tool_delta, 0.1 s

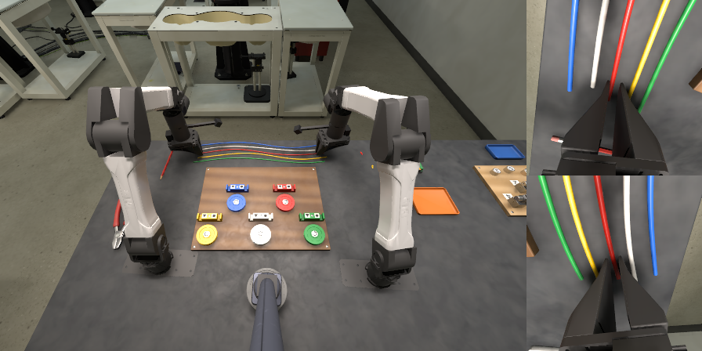R 211 624 566, 3 100 3, -13 -2 99, 12. L -240 624 565, 1 100 -2, 19 -2 -98, 11. Camera 636, 0 81 59, 100 0 0

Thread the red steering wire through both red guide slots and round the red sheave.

R500498500501500500492 L500498500501500500491
